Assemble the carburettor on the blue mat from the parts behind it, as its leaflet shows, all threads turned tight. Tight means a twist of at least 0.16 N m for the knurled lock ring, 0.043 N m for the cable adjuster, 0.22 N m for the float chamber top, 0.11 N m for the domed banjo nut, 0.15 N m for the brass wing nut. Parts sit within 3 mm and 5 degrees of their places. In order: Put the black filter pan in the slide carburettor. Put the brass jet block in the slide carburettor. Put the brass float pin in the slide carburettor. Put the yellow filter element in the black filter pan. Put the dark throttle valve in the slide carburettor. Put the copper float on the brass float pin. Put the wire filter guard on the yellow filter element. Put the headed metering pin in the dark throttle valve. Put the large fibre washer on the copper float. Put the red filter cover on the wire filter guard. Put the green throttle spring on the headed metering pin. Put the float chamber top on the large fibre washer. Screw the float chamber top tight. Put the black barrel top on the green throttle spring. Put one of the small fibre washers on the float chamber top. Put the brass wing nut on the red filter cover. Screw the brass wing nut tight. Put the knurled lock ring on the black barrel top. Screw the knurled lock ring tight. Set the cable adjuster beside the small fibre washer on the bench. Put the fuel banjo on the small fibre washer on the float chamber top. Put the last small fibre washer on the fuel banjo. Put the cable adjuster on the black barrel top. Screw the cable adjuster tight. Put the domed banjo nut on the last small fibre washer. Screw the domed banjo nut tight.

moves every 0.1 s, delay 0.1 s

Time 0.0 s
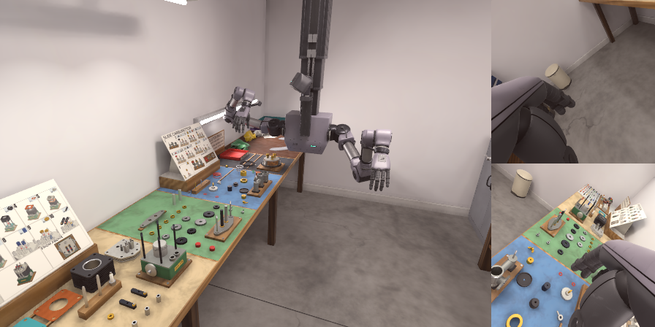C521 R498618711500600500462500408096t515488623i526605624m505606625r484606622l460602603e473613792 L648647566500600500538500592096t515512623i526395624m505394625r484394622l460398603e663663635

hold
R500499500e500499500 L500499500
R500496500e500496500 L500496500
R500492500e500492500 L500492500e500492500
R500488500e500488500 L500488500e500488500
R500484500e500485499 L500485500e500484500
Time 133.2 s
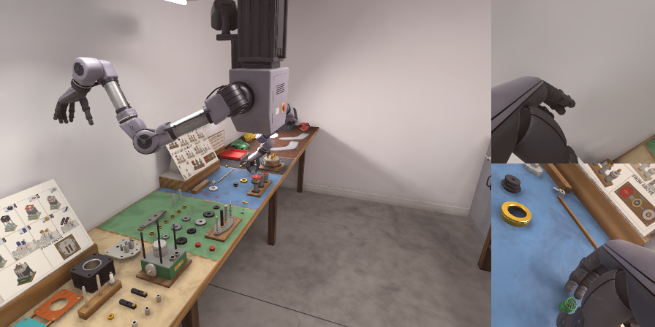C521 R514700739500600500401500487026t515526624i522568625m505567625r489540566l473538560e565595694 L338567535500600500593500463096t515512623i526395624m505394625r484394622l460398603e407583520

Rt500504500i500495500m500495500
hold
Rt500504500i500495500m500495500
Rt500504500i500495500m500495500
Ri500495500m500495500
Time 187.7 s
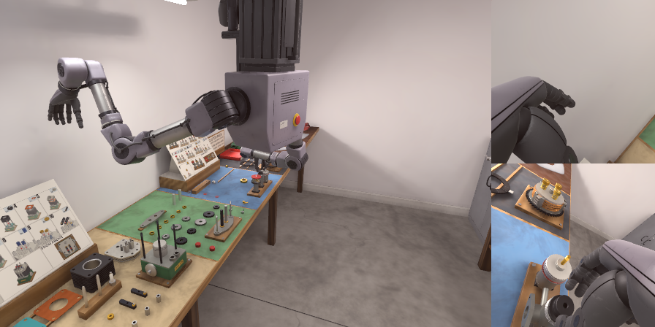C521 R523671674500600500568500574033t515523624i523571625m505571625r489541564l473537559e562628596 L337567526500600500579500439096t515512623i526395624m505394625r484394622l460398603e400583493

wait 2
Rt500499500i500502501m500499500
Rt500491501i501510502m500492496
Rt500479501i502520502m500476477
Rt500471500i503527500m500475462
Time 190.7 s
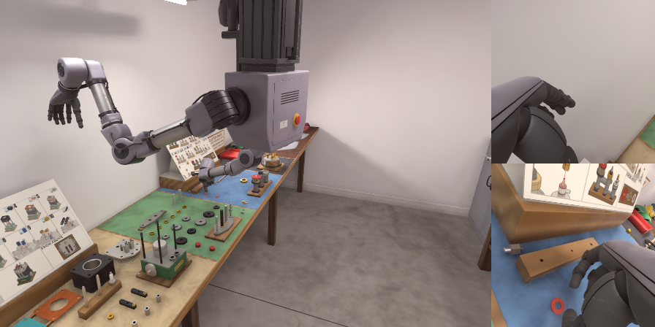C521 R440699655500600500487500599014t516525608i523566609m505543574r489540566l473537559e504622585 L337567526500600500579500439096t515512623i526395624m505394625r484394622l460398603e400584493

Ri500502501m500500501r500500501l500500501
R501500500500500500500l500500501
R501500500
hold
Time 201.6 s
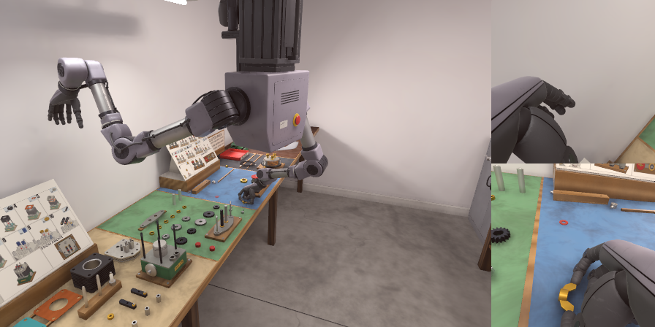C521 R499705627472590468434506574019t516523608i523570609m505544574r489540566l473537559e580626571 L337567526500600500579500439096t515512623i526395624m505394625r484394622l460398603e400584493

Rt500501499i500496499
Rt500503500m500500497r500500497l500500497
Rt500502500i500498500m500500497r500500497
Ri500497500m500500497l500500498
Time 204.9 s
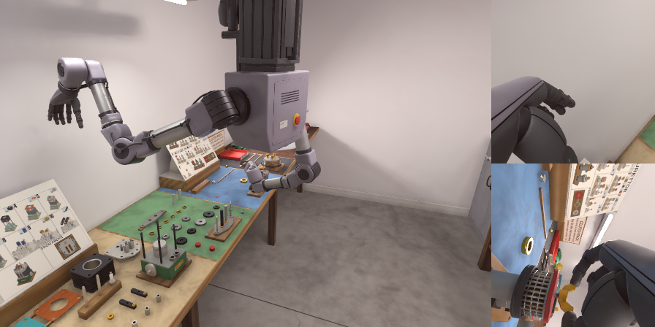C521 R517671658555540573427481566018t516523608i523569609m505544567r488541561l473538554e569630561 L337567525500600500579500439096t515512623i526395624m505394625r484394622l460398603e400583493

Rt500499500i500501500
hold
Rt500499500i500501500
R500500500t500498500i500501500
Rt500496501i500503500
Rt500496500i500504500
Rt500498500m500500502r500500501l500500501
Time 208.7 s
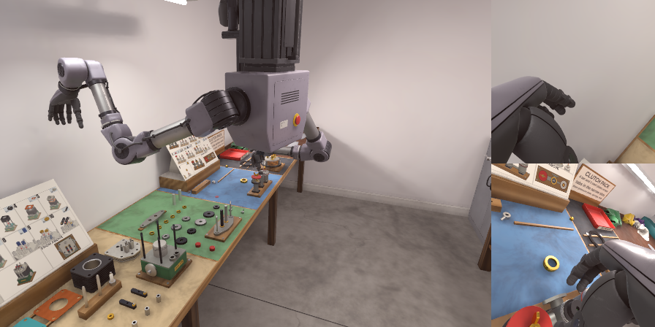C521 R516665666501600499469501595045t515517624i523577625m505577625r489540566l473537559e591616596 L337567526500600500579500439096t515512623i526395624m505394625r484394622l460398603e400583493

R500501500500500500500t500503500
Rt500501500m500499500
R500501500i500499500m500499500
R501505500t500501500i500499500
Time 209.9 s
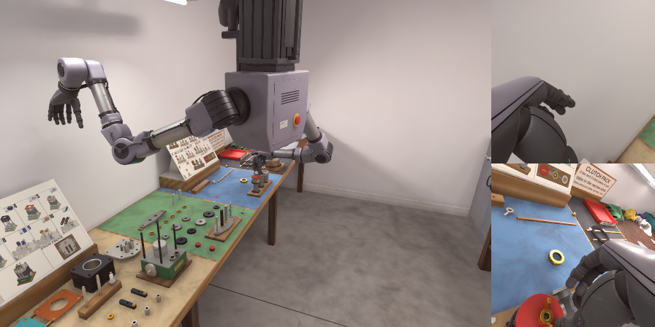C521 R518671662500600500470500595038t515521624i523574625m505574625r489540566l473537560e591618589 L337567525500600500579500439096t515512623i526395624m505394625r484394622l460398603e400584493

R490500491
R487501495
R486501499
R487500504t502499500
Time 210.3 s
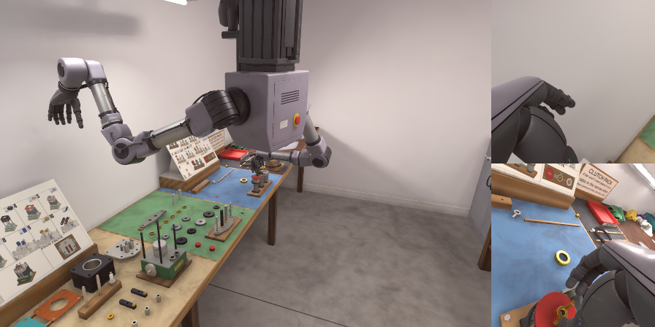C521 R514671659500600500469500595039t513520624i523574625m505574625r489540566l473537559e585622584 L337567525500600500579500439096t515512623i526395624m505394625r484394622l460398603e400584493

R488500508t503501500
R492499512
R496499514t503505500
R502499515t502506500
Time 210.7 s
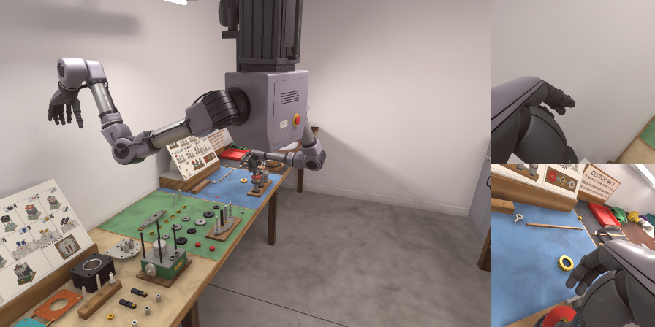C521 R510671662499600500470500595043t516516624i523574625m505574625r489540566l473537559e581624587 L337567525500600500579500439096t515512623i526395624m505394625r484394622l460398603e400584493

R507500513t500507500
R511500509t499506500
R514500504t498505500
R514500500
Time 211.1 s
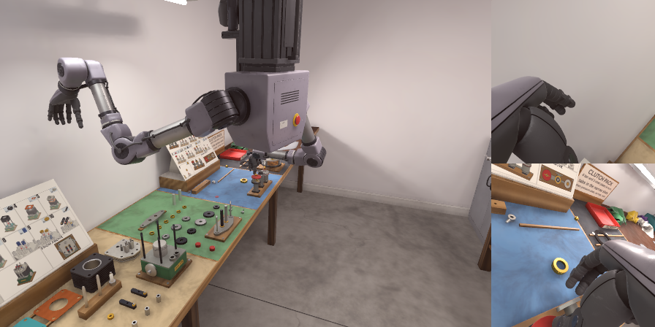C521 R512671666499600500470500595036t518522625i523574625m505574625r489540566l473537559e586620592 L337567525500600500579500439096t515512623i526395624m505394625r484394622l460398603e400583493

R513501495t497500500
R510501490t497498500
R507501487t497496500
R501501486t497495500
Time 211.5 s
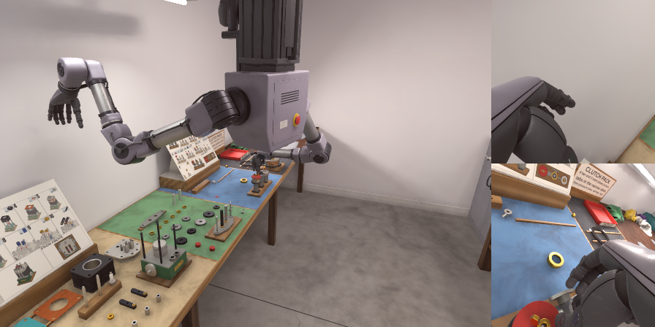C521 R517671664500600500470500595033t516526624i523574625m505574625r489540566l473537559e591617591 L337567526500600500579500439096t515512623i526395624m505394625r484394622l460398603e400583493

R497501486t498494500
R492500489t499494500
R489500493t501495500
R486500498
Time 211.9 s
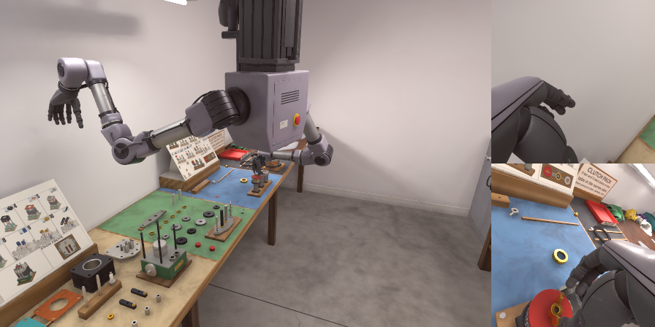C521 R516671659500600500470500595038t512521624i523574625m505574625r489540566l473537559e588621585 L337567526500600500579500439096t515512623i526395624m505394625r484394622l460398603e400584493

R485501501t502497500
R487500506t503499500
R490499510t504501500
R495499514t504503500
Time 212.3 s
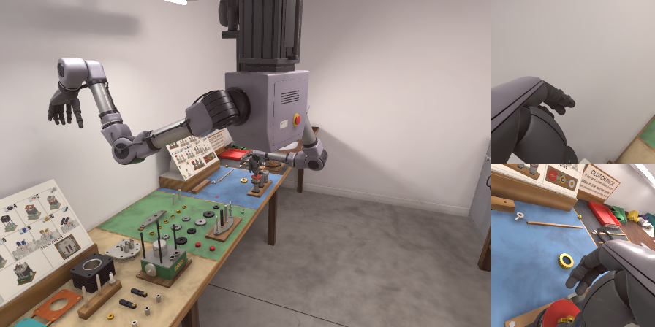C521 R510671660500600500469500595044t513515624i523574625m505574625r489540566l473537559e581624585 L337567525500600500579500439096t515512623i526395624m505394625r484394622l460398603e400584493

R500500515t503506500
R506500513t501507500
R510500511t499508500
R513500506t498507499
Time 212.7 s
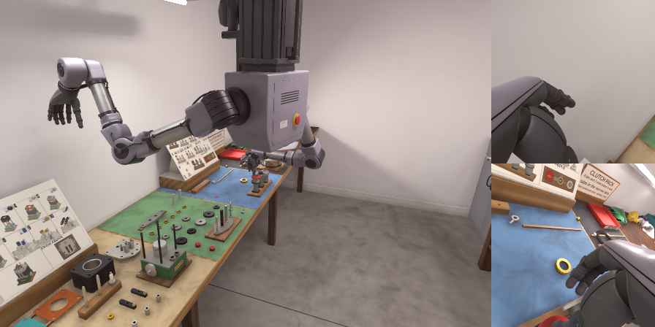C521 R511671665499600500470500595041t518518625i523574625m505574625r489540566l473537559e583622591 L337567525500600500579500439096t515512623i526395624m505394625r484394622l460398603e400583493

R514500502t497505499
R514501496
R512501492t497499500
R508501488t497497501
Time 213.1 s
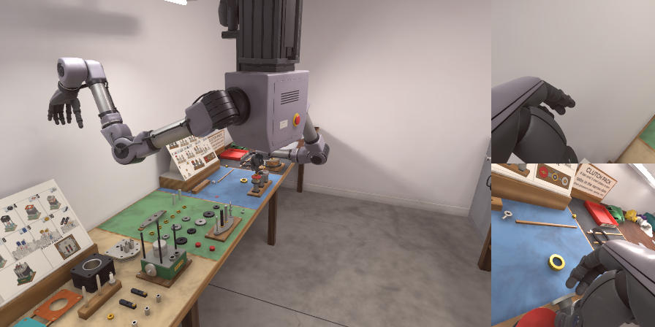C521 R516671666499600500470500595033t517525623i523574625m505574625r489540566l473537559e590618592 L337567526500600500579500439096t515512623i526395624m505394625r484394622l460398603e400583493

R504500486t497496501
R499501486t498495501
R494501488t499495501
R489500491t500495500
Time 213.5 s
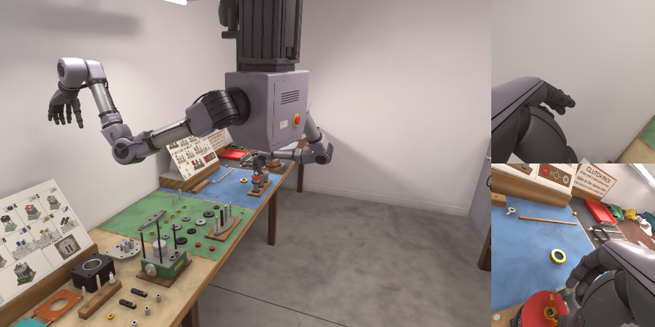C521 R517671660500600500470500595035t513523624i523574625m505574625r489540566l473537559e590619587 L337567526500600500579500439096t515512623i526395624m505394625r484394622l460398603e400583493

R487500495t501495500
R486500500t502496500
R486500505
R489500509t504500500
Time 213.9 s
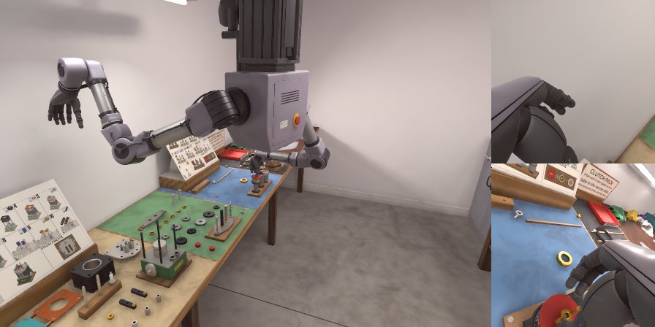C521 R512671659500600500469500595042t512517624i523574625m505574625r489540566l473537559e583624584 L337567525500600500579500439096t515512623i526395624m505394625r484394622l460398603e400584493

R493500512
R498500514t503504500
R503499514t502507500
R509499512t500508500
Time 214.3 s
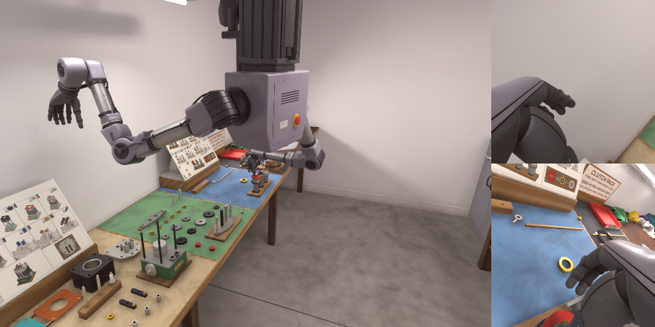C521 R510671664499600500470500595044t517514625i523574625m505574625r489540566l473537559e581623589 L337567525500600500579500439096t515512623i526395624m505394625r484394622l460398603e400584493

R512500509t499508500
R514500504t497506499
R515501499t497504499
R514501493t496501499
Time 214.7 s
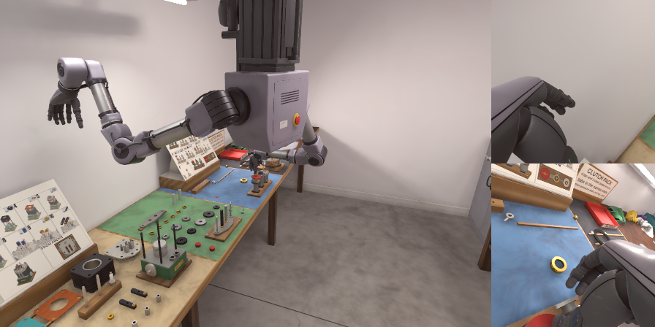C521 R514671666499600500470500595035t518524624i523574625m505574625r489540566l473537559e588619592 L337567526500600500579500439096t515512623i526395624m505394625r484394622l460398603e400583493

R510501490t497498500
R505501487t497496501
R500501486t498495501
R495501487t499494501
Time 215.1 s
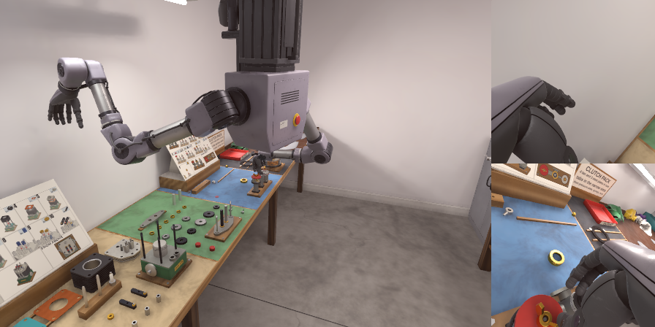C521 R518671662499600500470500595034t514525624i523574625m505574625r489540566l473537559e591618589 L337567526500600500579500439096t515512623i526395624m505394625r484394622l460398603e400583493

R492500489t500494500
R493500494t501494500
R497500497
hold
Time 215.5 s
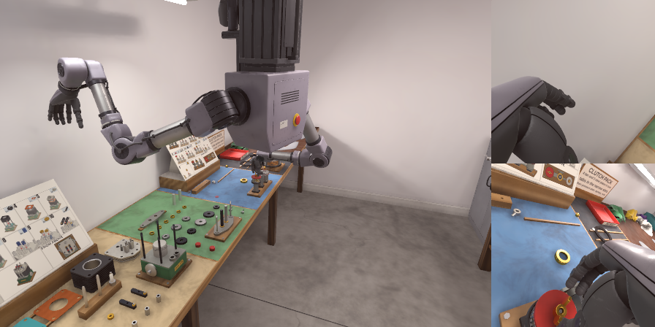C521 R515672659500600500469500595039t513519624i523574625m505574625r489540566l473537559e588621585 L337567525500600500579500439096t515512623i526395624m505394625r484394622l460398603e400584493

Rt502499501
R499500500t503500501
R496500500
R492500500t503501500
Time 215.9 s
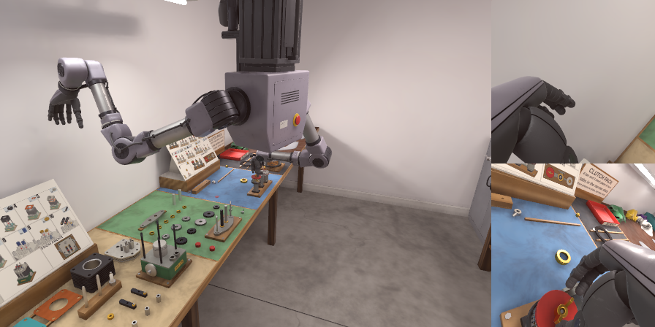C521 R515671658500600500469500595040t514518625i523574625m505574625r489540566l473537559e588621585 L337567526500600500579500439096t515512623i526395624m505394625r484394622l460398603e400583493

R490500501
R490501502t502502500
R492500505
R493500507t502503500
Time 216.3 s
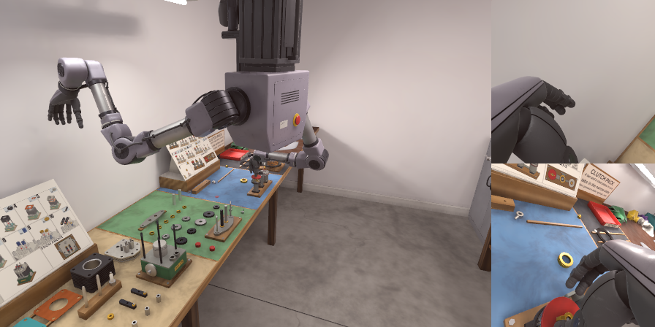C521 R511672659500600500469500595041t515517625i523574625m505574625r489540566l473537559e583624584 L337567525500600500579500439096t515512623i526395624m505394625r484394622l460398603e400584493

R495500508t502504499
R497500509t502505499
R500499510t501506499
R502499510
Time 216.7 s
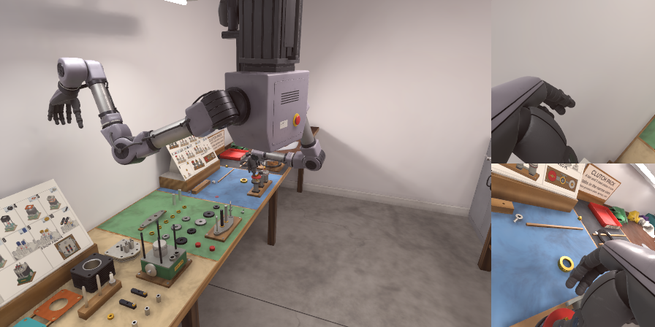C521 R510672662499600500470500595041t517518625i523574625m505574625r489540566l473537559e581624587 L337567525500600500579500439096t515512623i526395624m505394625r484394622l460398603e400584493

R504500509t499506499
R506500507
R508500505
R509500504t498502500
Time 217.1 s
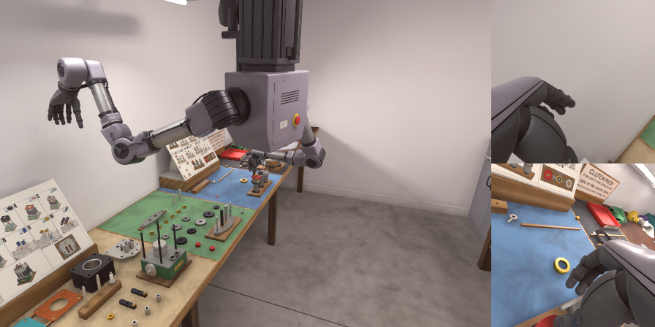C521 R511672666499600500470500595036t517523624i523574625m505574625r489540566l473537559e583622591 L337567525500600500579500439096t515512623i526395624m505394625r484394622l460398603e400583493

R509500501t497501500
R510500499t497499500
R509501496t497498501
R508501495t497496501
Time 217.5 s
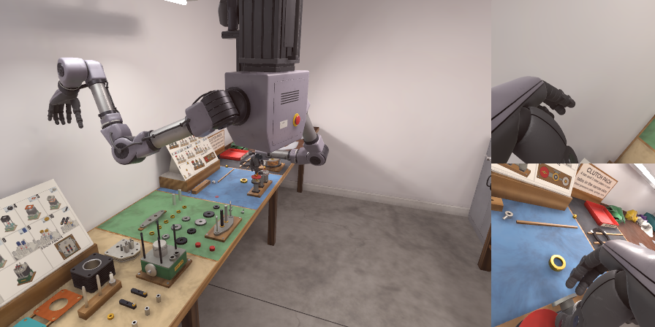C521 R515671666499600500470500595034t516525624i523574625m505574625r489540566l473537559e588619592 L337567525500600500579500439096t515512623i526395624m505394625r484394622l460398603e400583493

R506501493
R505501491t498495500
R502501490t499495500
R500500491t500494500
